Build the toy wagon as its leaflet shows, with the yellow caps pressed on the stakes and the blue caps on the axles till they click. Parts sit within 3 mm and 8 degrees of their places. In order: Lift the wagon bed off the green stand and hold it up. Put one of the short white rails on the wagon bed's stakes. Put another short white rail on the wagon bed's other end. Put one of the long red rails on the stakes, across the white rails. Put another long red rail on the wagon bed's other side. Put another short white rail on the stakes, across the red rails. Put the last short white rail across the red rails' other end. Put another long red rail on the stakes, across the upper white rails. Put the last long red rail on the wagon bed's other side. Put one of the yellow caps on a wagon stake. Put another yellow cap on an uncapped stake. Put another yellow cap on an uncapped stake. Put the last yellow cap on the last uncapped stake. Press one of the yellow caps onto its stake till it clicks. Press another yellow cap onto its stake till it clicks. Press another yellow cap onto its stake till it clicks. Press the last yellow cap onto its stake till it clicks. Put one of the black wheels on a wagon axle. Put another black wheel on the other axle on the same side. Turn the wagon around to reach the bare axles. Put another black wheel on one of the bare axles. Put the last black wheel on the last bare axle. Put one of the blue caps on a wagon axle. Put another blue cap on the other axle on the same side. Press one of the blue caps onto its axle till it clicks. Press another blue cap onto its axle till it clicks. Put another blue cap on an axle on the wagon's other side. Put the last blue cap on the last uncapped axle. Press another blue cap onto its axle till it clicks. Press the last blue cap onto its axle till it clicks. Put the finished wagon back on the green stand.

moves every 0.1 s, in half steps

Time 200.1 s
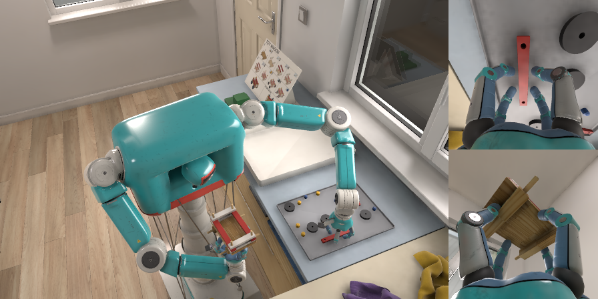C543 R492726398500400500548499412093t500447623i539500623m500553623r459500624e423756402 L590797440500600500409500542040t500527623i526500622m500473623r474500623e590708504

Ri451505469m500446479r550506470
Ri451505469r550506470 Li500500501
Ri451505469r550506470
Ri451505469m500445479r550506470
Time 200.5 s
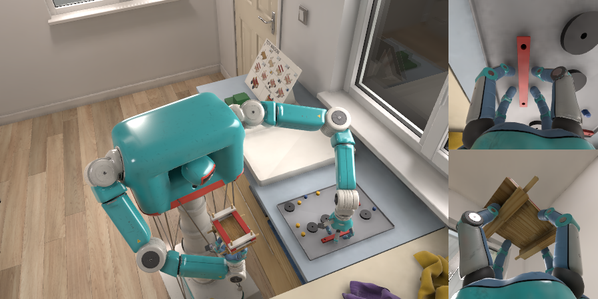C543 R492726398500400500548499412093t500447623i539500623m500553623r459500624e423756402 L590797440500600500409500542040t500527623i526500623m500473623r474500623e590708504

Ri451505469r550506470 Lt500496500i496500500m500504500r504500500
Ri451505469r550506470
Ri451505469m500446479r550506470 Lt500496500i496500500
Ri451505469r550506470 Lt500496500i496500500m500504500r504500500
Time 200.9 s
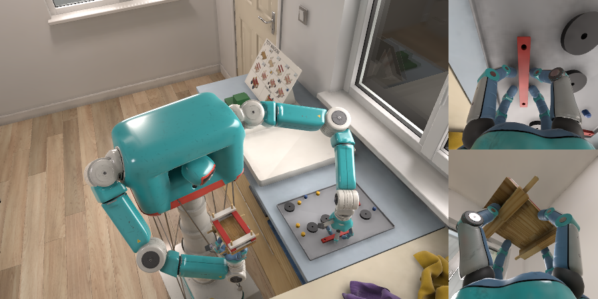C543 R492726398500400500548499412093t500447623i539500623m500553623r459500624e423756402 L590797440500600500409500542033t500523623i523500623m500477623r477500623e590708504

Ri451505469r550506470 Lt500496500i496500500m500504500r504500500
Ri451505469m500445479r550506470 Lt500496500i496500500
Ri451505469r550506470 Lt500496500i496500500m500504500r504500500
Ri451505469r550506470 Lt500498500i498500500m500504500r504500500
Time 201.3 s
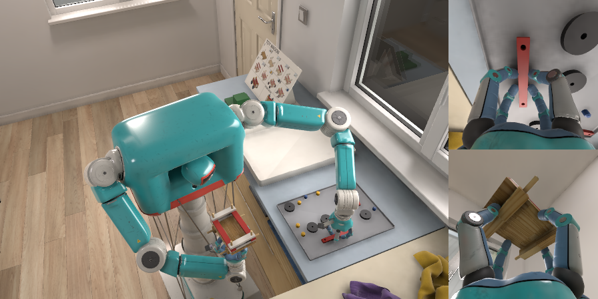C543 R492725398500400500548499412093t500447623i539500623m500553623r459500624e423756402 L590797440500600500409500541026t500519623i520500623m500480623r480500623e590708504

Ri451505469m500446479r550506470 Lt500501500i499500500m500501500r501500500
Ri451505469r550506470 Lt500497499i494500498m500505498r505500498
Ri451505469r550506470 Lt500493496i489500495m500510495r509500495
Ri451505469m500445479r550506470 Lt500491496i487500494m500512494r512500494
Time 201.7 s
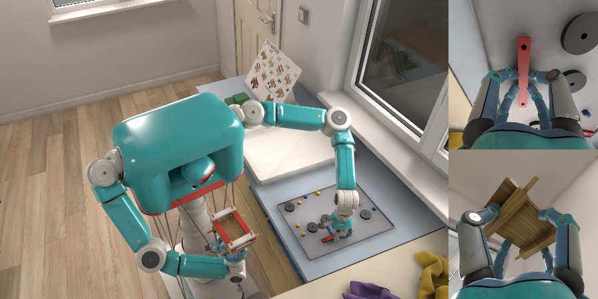C543 R492726398500400500548499412093t500447623i539500623m500553623r459500624e423756402 L590797440500600500409500541023t500518622i517500622m500482622r482500622e590708504

Ri451505469r550506470 L499490503i489500495
Ri451505469r550506470 L498462501
Ri451505469m500446479r550506470 L493428497500502500500m500509496
Ri451505469r550506470 L481398493500508500500
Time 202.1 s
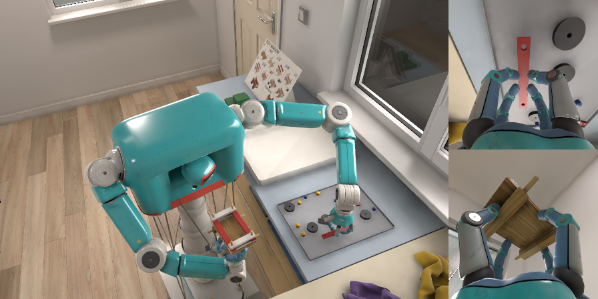C543 R492726398500400500548499412093t500447623i539500623m500553623r459500624e423756402 L589787440500600500410500543022t500518622i517500622m500483622r482500622e590704506

Ri451505469r550506470 L468380488500514500500
Ri451505469m500445479r550506470 L452380482500522500500
Ri451505469r550506470e500498500 L440384475500528500500e500450486
Ri451505469r550506470 L433386472500530500500
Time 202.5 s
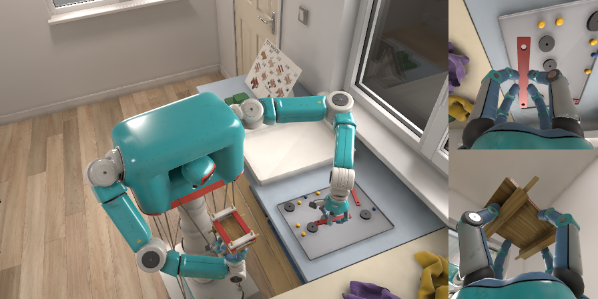C543 R492725398500400500548499412093t500447623i539500623m500553623r459500624e423755402 L578762435500600500419501558022t500518622i517500622m500483622r482500622e591693506

Ri451505469m500446479r550506470 L431386472500530500500
Ri451505469r550506470 L428390471500530500500
Ri451505469r550506470 L427390469500532500500
Ri451505469m500445479r550506470 L424394469501534502500
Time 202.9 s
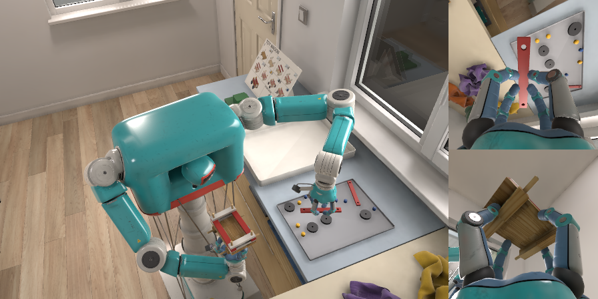C543 R492726398500400500548499412093t500447623i539500623m500553623r459500624e423755402 L563738429500600499435501576022t500518622i517500622m500483622r482500622e590685498

Ri451505469r550506470 L421396468501534502500
Ri451505469r550506470 L420400467500536500500
Ri451505469m500446479r550506470 L416402464500538500500e471460421
Ri451505469r550506470 L411406463500540500500e463458416
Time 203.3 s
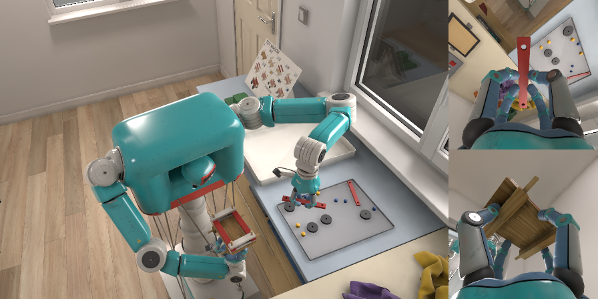C543 R492726398500400500548499412093t500447623i539500623m500553623r459500624e423755402 L545717421500600499458501591022t500518622i517500622m500483622r482500622e586678483

Ri451505469r550506470 L405412462500540500500i490501495r511501495e456456416
Ri451505469m500445479r550506470 L401422460500540500500i490501495r511501495e445442421
Ri451505469r550506470 L396434456500542500500i490502495r511501495e435444421
Ri451505469r550506470 L387454453499542498500i491502496r511502495e426462415
